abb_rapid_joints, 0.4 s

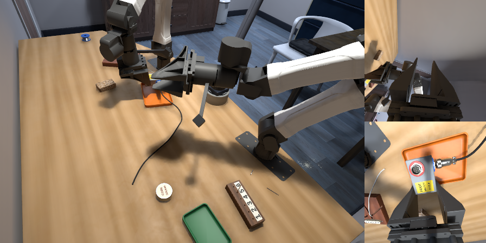R joints 24 -3 124 66 85 47, 213 -179 58, -14 4 -99, 40 92 -2, 44. L joints 52 -35 155 -30 100 -74, 328 73 236, 74 -67 -1, 19 20 96, 36. Camera 558 449 542, -47 -53 -70, -80 59 8
T_ROB_R: MoveAbsJ [24.1,-3.1,124.2,65.6,84.6,47.5], vmax, fine, tool0;
T_ROB_R: g_MoveTo 44.4;
T_ROB_L: MoveAbsJ [52.1,-35.3,155.4,-29.7,100.1,-74.1], vmax, fine, tool0;
T_ROB_L: g_MoveTo 36.0;

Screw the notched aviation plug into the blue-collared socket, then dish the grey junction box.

T_ROB_R: MoveAbsJ [24.6,0.5,128.8,58.1,84.6,47.8], vmax, fine, tool0;
T_ROB_R: g_MoveTo 34.4;
